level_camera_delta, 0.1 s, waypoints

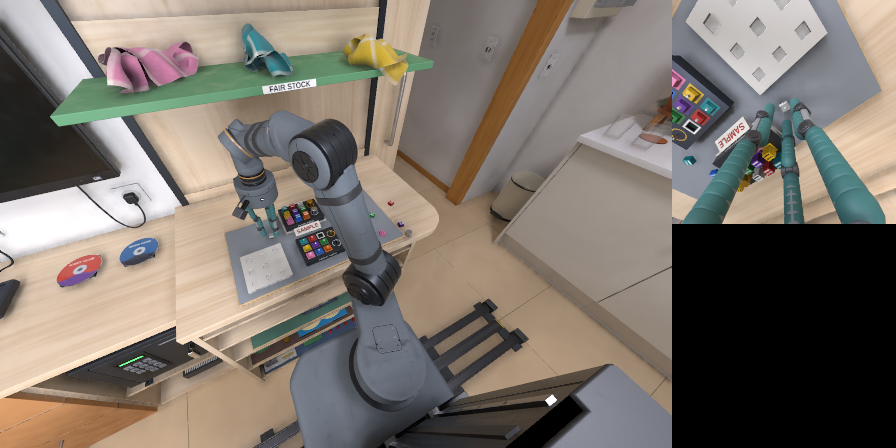R -208 539 465, 0 100 0, -89 0 -46, 29. Base. Head -24 48. Camera 582, 0 74 67, 100 0 0

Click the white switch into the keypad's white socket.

R500514498500492500500 B500500500 E501500
